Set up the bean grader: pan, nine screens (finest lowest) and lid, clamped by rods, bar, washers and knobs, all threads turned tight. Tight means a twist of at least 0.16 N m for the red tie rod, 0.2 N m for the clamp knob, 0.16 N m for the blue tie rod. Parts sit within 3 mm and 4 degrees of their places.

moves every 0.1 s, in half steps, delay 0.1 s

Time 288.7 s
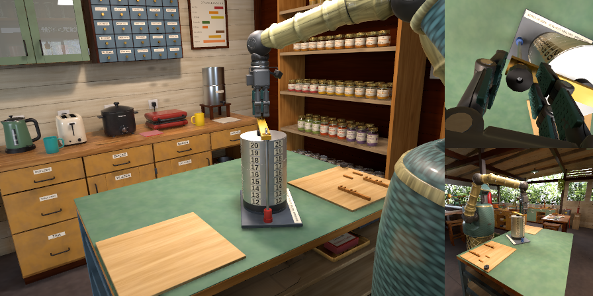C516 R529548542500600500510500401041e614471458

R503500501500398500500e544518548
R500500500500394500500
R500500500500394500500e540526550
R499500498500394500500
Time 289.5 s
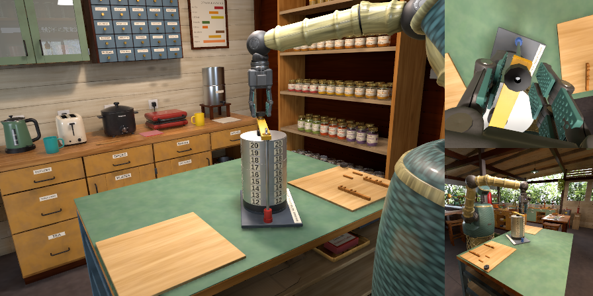C516 R529548542500600500599500511042e630481477

R500500500500394500500e525534542
R499500498500396500500
R500500500500396500500e519536536
R499500498500394500500
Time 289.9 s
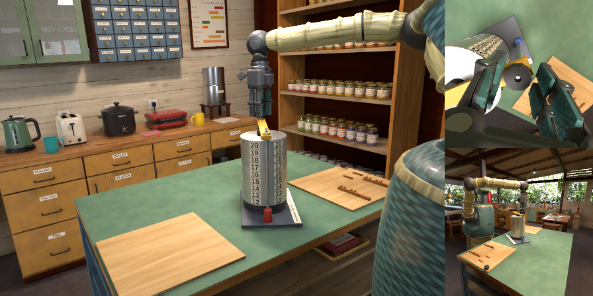C516 R529548542500600500561500580042e635488486

R499502498500394500500e516536535
R499500498500394500500
R500500500500394500500e510536530
R499500498500394500500
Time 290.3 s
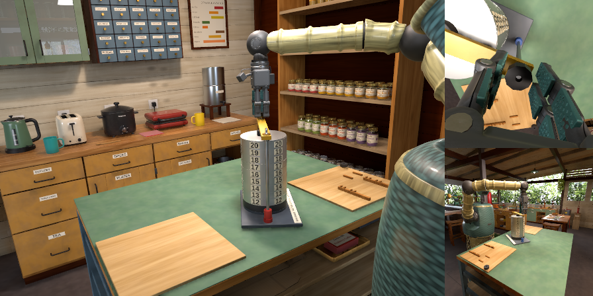C516 R529548542500600500484500599042e639496493

R498502501500396500500e507534527
R500500500500394500500
R499500498500394500500e504534524
R499500498500396500500
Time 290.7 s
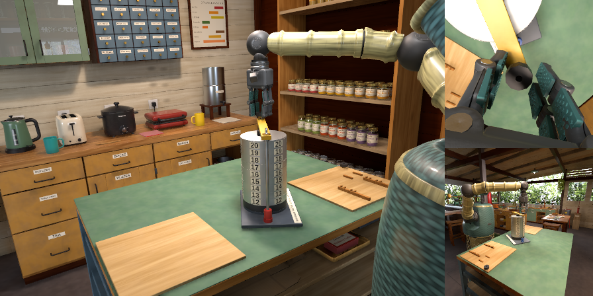C516 R529548542500600500418500557041e641503499

R498500501500394500500e503534522
R499500498500394500500
R499502498500394500500e502530518
R499500498500394500500
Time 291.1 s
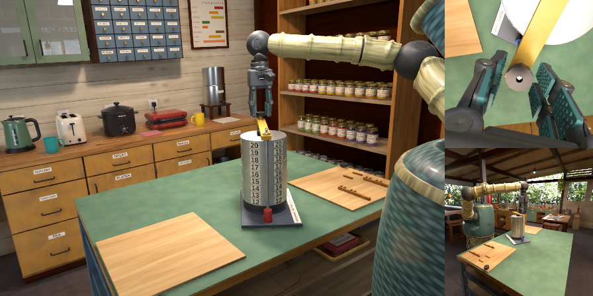C516 R529548542500600500402500480041e641510504

R498500501500396500500e500530517
R500498500500404500500
R500500500500440500500
R499500498500478500500
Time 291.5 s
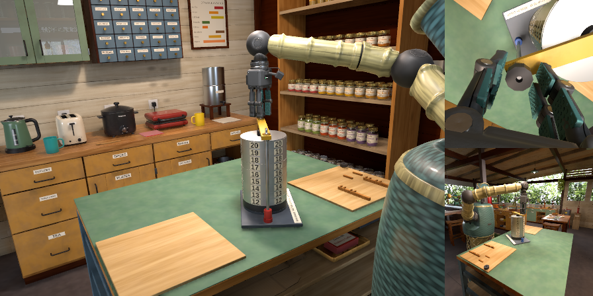C516 R529548542500600500441500419041e641516507

hold
R500500500500500500479
R500500500
hold
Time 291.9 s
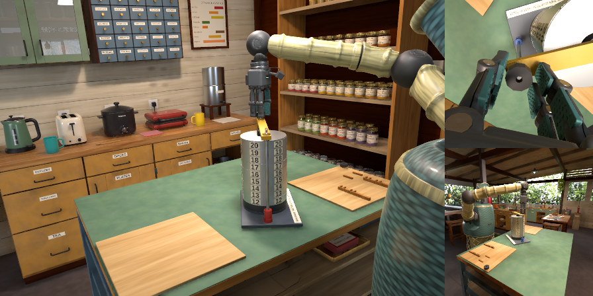C516 R529548542500600500445500417031e641516507

hold
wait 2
R500500500500546500500e501494496
R500500500500590500500
R500500500500604500500e501474485
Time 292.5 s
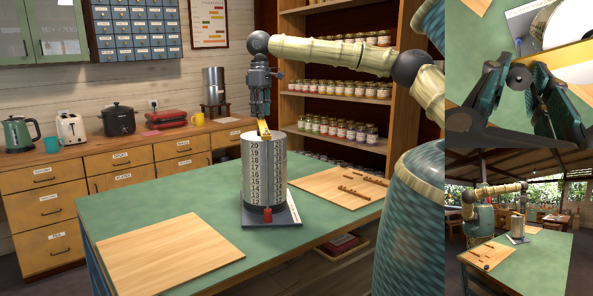C516 R529548542500600500433500425029e641516507

R500500500500606500500
R500500500500606500500e499472484
R500500500500606500500
R500500500500606500500e498472482
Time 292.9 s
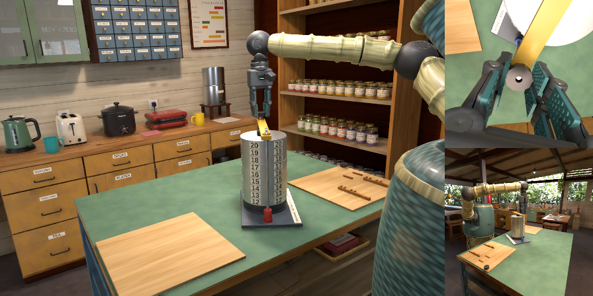C516 R529548542500600500400500496029e641509503

R500500500500606500500
R500500500498606501500e497470478
R500500500500606500500
R500500500500606500500e494468477
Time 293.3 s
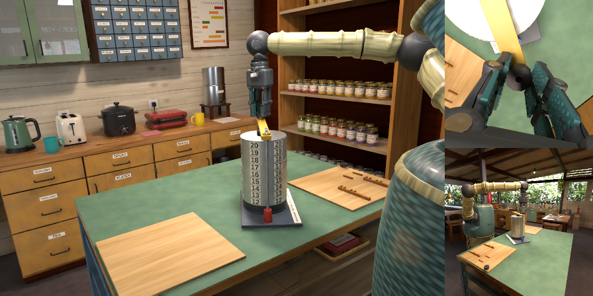C516 R529548542500600500428500569029e640503499

R500500500500606500500
R500500500500606500500e491468474
R500500500500606500500
R500500500500606500500e486468471
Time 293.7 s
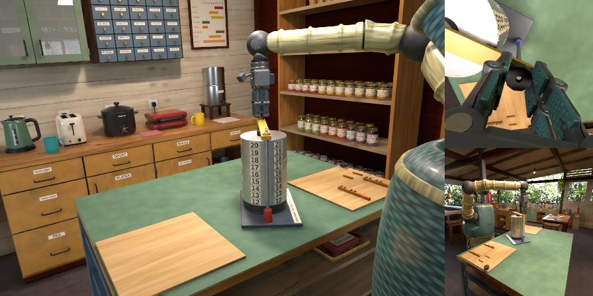C516 R529548542500600500501500600029e639495493

R500500500500606500500
R500500500500606500500
R500500500500604500500e480468467
R500500500498606501500
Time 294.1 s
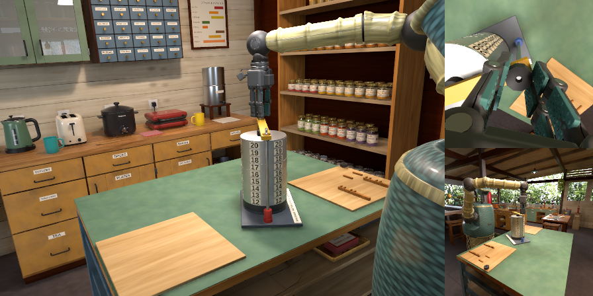C516 R529548542500600500572500569029e635488485

R501500502498606501500
R500500500500606500500e474470460
R500500500500606500500
R501500502500606500500
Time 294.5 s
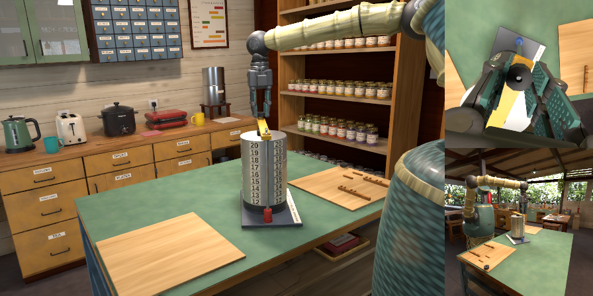C516 R529548541500600500600500495029e630481477

R500500500500606500500e463472455
R501500502500606500500
R501500502500606500500e459478455
R501500502502606499500
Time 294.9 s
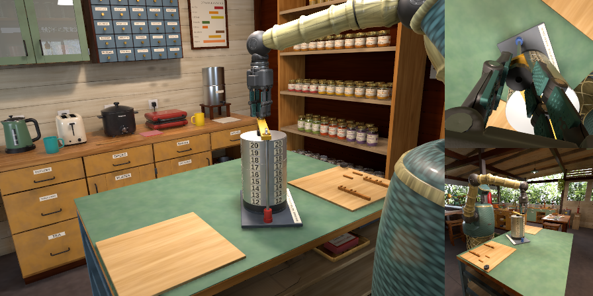C516 R529548541500600500565500424029e622475467

R501500502502598499512e457484456
R501500502499560498500
R501500502500520500500
hold
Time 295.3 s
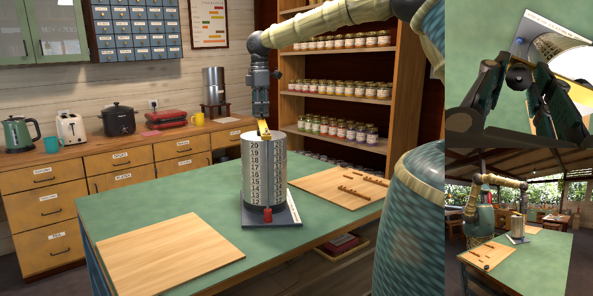C516 R529548542500600499505499400041e614472459

R499498498502492499500
R499498496502454499500
R499502498500414500500
R501502502500398500500e545520550
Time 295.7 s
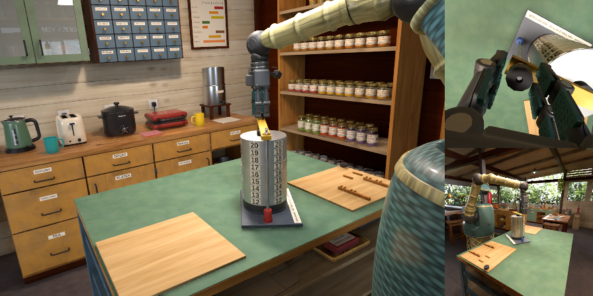C516 R529548541500600500518500402042e616472460

R501500502500394500500
R499500498500394500500e541526551
R499498496500394500500
R500500500500394500500e533530548
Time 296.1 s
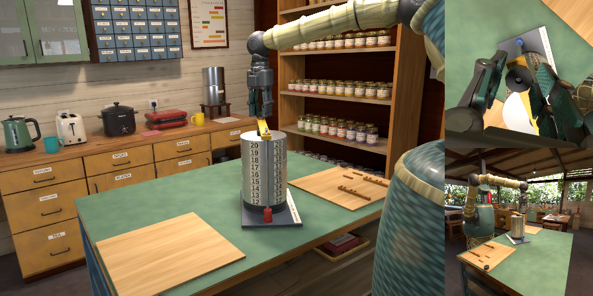C516 R529548542500600500583500444042e625477471

R500500500500396500500
R500500500500394500500e528532543
R499500498500394500500
R499500498500394500500e523536541
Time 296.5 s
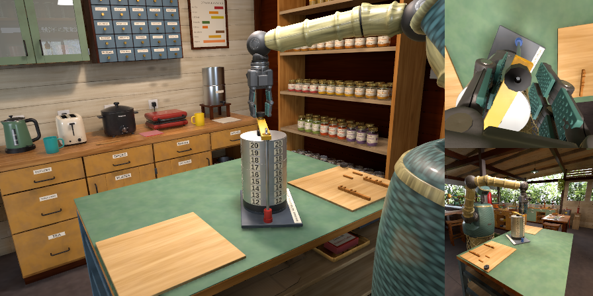C516 R529548542500600500598500521042e632483480

R497500499500396500500
R500500500500394500500e518536538
R499500498500394500500
R500502500500396500500e514536533
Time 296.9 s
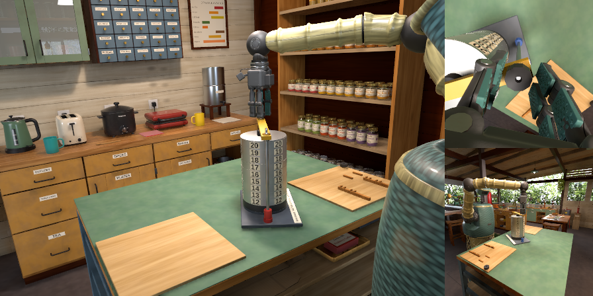C516 R529548542500600500552500585042e637491488

R500500500500396500500
R500500500500394500500e510536530
R499500498500394500500
R497500499500394500500e507534527
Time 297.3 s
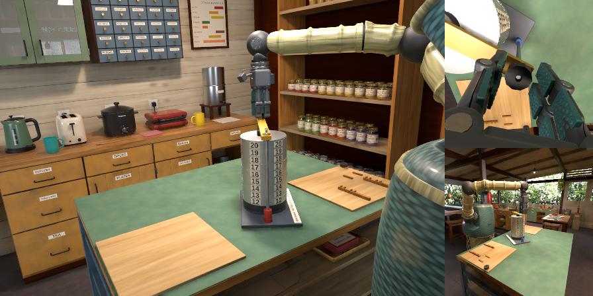C516 R529548542500600500475500597042e640498495

R497500499500394500500
R499500498500394500500e506534523
R499500498500396500500
R500502500500394500500e503532520
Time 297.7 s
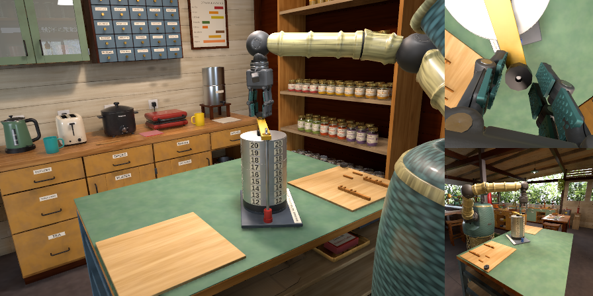C516 R529548542500600500412500548042e641505501

R500500500501394502500
R500500500500394500500e503532520
R499498498500394500500
R497502499500396500500e499530515
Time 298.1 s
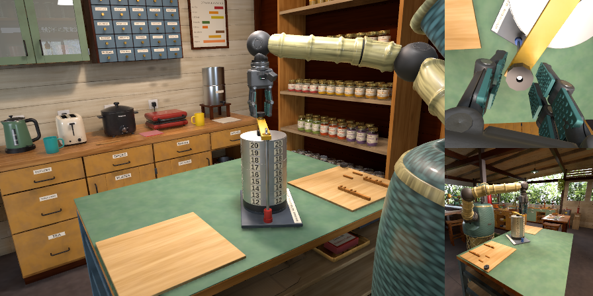C516 R530548542500600500405500470042e641512505

R499500498500402500500
R500500500500438500500
hold
hold
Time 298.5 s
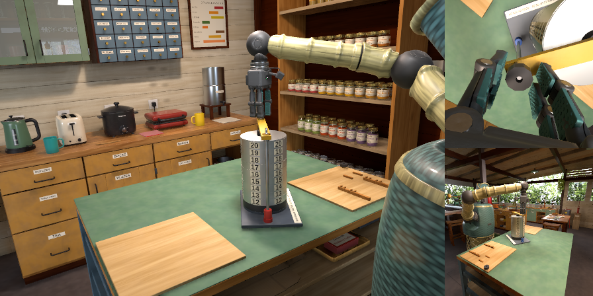C516 R529548542500600500443500418042e641517507

R499500498500500500479
hold
hold
hold
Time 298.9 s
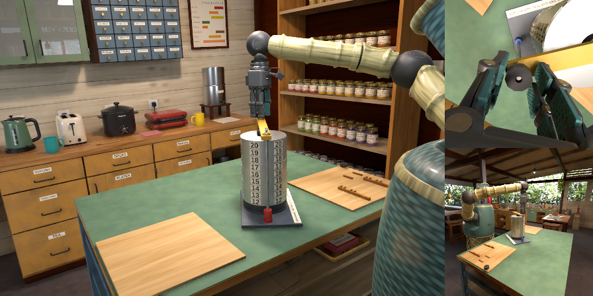C516 R529548542500600500445500417029e641517507

hold
hold
R500500500500546500500e501492497
R500500500500590500500
R500500500500604500500e501474485
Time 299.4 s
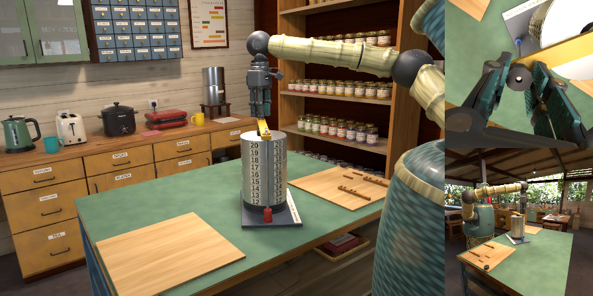C516 R529548542500600500426500432029e641516507

R500500500500606500500
R500500500500606500500e499472484
R500500500500606500500
R500500500500606500500e496472482
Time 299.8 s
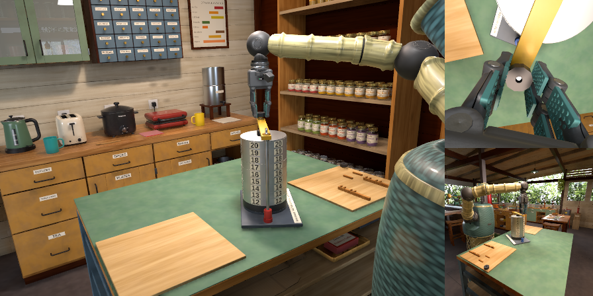C516 R529548542500600500400500506029e641510503

R500500500500606500500
R500500500500606500500e495470479
R500500500500606500500
R500500500498606501500e492468477
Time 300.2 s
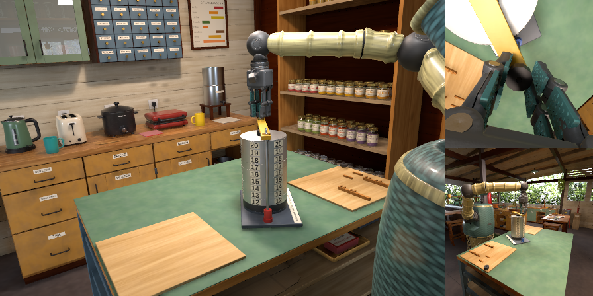C516 R529548542500600500435500576029e641503499

R500500500498606501500
R500500500500606500500e489468474
R500500500499606498500
R500500500499606498500e486468471
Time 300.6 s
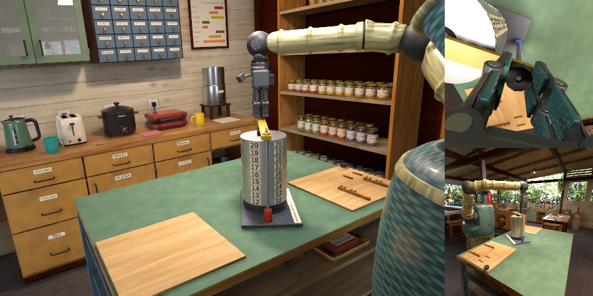C516 R529548542500600500511500599029e639496493

R500500500500606500500
R500500500498606501500e484468467
R500500500500604500500
R500500500500604500500e479468465
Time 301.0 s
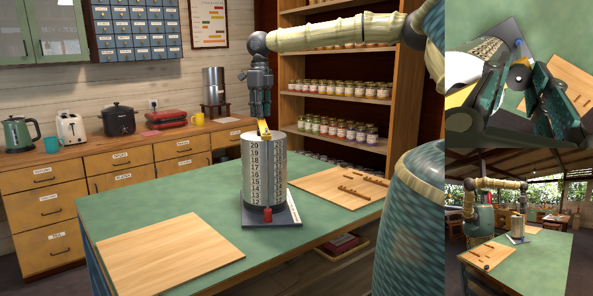C516 R529548542500600500579500561029e636489486

R500500500500606500500
R500500500498606501500
R500500500500608500500e469470460
R500500500500606500500
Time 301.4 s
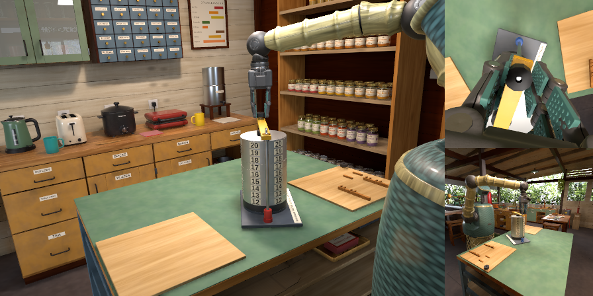C516 R529548542500600500599500485029e630481477

R501500502500604500500
R500500500499606498500e461474454
R500500500499606498500
R501500502500604500500e456480454
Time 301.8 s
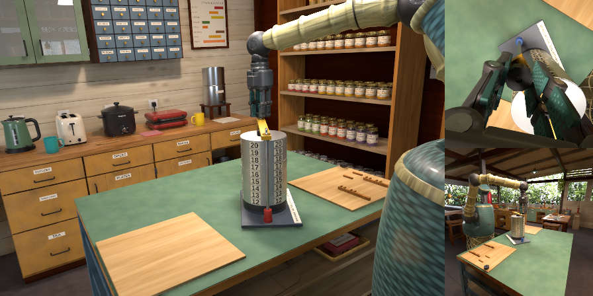C516 R529548542500600500557500418029e623475468

R501500502501598497512
R501500502501562497500
hold
R502500499500502500500
